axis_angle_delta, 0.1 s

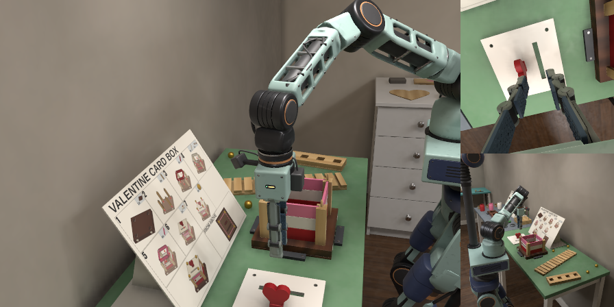R 353 534 965, -1 -1 -100, 12 -99 1, 33. Base. Camera 125 1183 1464, 41 -82 -40, -90 -42 -6

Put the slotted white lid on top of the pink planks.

position: -0.5 3.2 -2.9; rotation: 0.57 -0.42 0.71 0.7; gripper: 3.6
base: 0.0 0.0 0.0
